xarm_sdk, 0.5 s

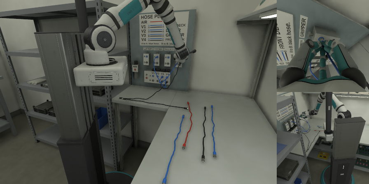R 578 532 320, 22 93 -30, -60 -11 -79, 9, tips 0 -13 147, 13 -4 147, 7 9 146, -8 10 147, -13 -4 147. Base. Camera 224 -713 530, 1 93 -37, 100 -2 -2
arm.set_servo_cartesian([578.2, 531.6, 320.4, -110.5, 32.2, -24.3])
arm.set_gripper_position(49)
arm.move_thumb(0.0, -13.1, 147.0)
arm.move_index(13.1, -4.4, 147.3)
arm.move_middle(7.4, 8.7, 145.7)
arm.move_ring(-8.0, 10.4, 146.8)
arm.move_little(-12.8, -4.0, 147.2)
base.move(0.0, 0.0, 0.0)

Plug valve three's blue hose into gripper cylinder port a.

arm.set_servo_cartesian([583.3, 545.3, 323.9, -110.1, 32.1, -24.3])
arm.set_gripper_position(0)
arm.move_thumb(0.0, -12.9, 146.9)
arm.move_index(12.6, -3.7, 146.9)
arm.move_middle(-5.5, 2.9, 137.9)
arm.move_ring(5.8, 11.2, 142.6)
arm.move_little(-12.6, -3.7, 147.1)
base.move(-0.1, -0.1, 0.0)
